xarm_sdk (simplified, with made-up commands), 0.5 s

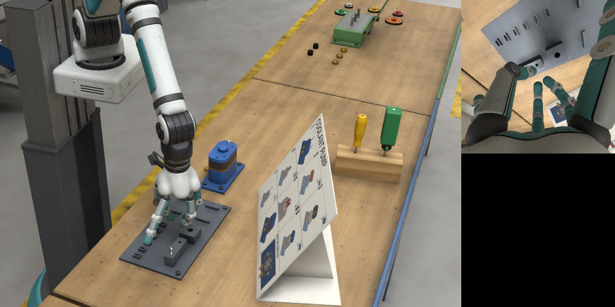R 448 -405 109, 0 0 -100, 100 4 0, 19, tips 0 -18 146, 112 -36 129, 10 14 146, -11 14 147, -112 -37 130. Base. Camera 853 -1444 1020, -22 81 -55, 96 28 3
arm.set_servo_cartesian([448.3, -404.7, 109.3, -179.9, -0.1, 92.6])
arm.set_gripper_position(103)
arm.move_thumb(0.0, -17.7, 146.4)
arm.move_index(112.5, -36.5, 129.1)
arm.move_middle(10.1, 14.1, 146.5)
arm.move_ring(-10.5, 14.3, 146.8)
arm.move_little(-112.2, -36.7, 129.5)
base.move(0.0, 0.0, 0.0)

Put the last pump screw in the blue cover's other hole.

arm.set_servo_cartesian([446.7, -458.2, 66.5, -179.8, -0.3, 92.5])
arm.move_thumb(0.0, -17.2, 146.5)
arm.move_index(112.0, -36.6, 129.5)
arm.move_middle(10.2, 14.2, 146.4)
arm.move_ring(-10.0, 15.1, 146.9)
arm.move_little(-111.8, -36.3, 129.9)
